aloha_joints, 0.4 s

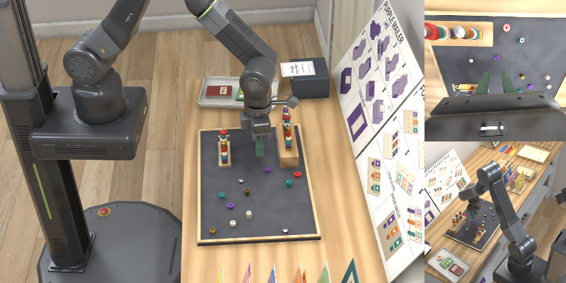R joints 13 45 90 0 45 -25, 523 -170 94, -1 0 -100, 21 -98 -1, 27. Torso joints 488. Camera 596 -1517 1244, -11 76 -64, 99 9 -6
[0.220, 0.784, 1.569, 0.004, 0.794, -0.436, 0.25, 0.488]

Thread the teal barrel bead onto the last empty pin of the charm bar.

[0.276, 0.960, 1.310, -0.004, 0.873, -0.671, 0.25, 0.488]
